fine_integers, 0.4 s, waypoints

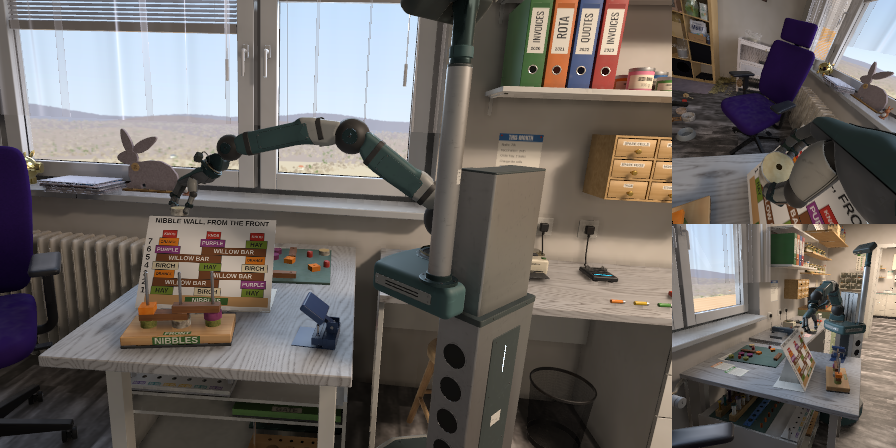R 624 521 1075, -9 39 -92, 98 21 0, 39, tips 15 19 124, 24 73 125, 7 73 125. Base. Camera -622 975 1341, 74 -63 -23, -64 -77 4
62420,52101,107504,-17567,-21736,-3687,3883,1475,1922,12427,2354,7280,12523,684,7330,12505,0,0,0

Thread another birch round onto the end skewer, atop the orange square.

56023,59761,104664,-16041,-22699,-3376,2357,1538,3202,12212,2294,6559,12355,686,6738,12331,1,0,-3
